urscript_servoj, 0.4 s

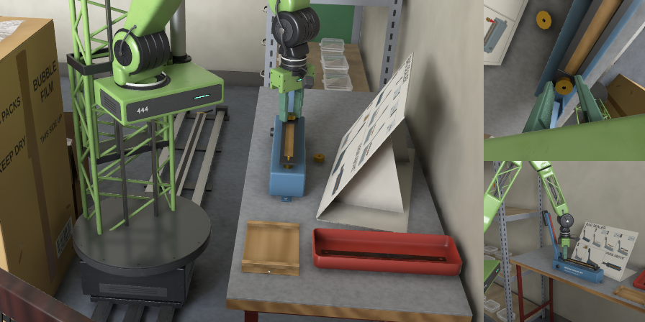R joints -14 27 130 1 23 -170, 619 141 84, 0 0 -100, 5 -100 0, 36. Torso joints 560. Base. Camera 1802 -841 757, -72 51 -46, 57 82 2
servoj([-0.2450, 0.4747, 2.2717, 0.0116, 0.3973, -2.9593])
rq_move(167)
set_torso([0.560])
set_base([0.000, 0.000, 0.0000])

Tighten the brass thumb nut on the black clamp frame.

servoj([-0.2458, 0.4747, 2.2716, 0.0066, 0.3977, -2.9546])
rq_move(218)
